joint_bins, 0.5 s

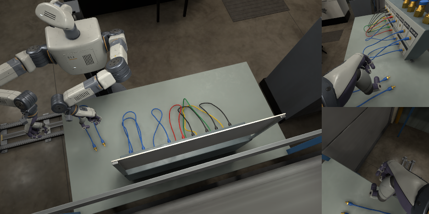R joints 111 60 -89 119 -98 99 -29, 516 -252 215, 39 43 -81, 15 -90 -41, 14, tips 17 26 106, 17 68 108, 6 43 74, -10 40 66, -22 39 60. L joints 117 -3 -105 85 -83 110 11, 526 -19 184, 47 -3 -88, 19 -97 14, 15, tips 17 -26 106, 17 -68 108, 6 -44 75, -10 -40 66, -22 -39 59. Torso joints 652. Base. Camera 983 193 1350, -37 13 -92, 28 96 2

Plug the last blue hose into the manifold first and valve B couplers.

128 128 128 129 128 128 129 40 128 128 128 128 128 128 128 128 128 128 128 128 128 128 128 67 106 124 82 78 146 124 40 128 128 128 128 128 128 128 128 128 128 128 128 128 128 128 129 128 128 128
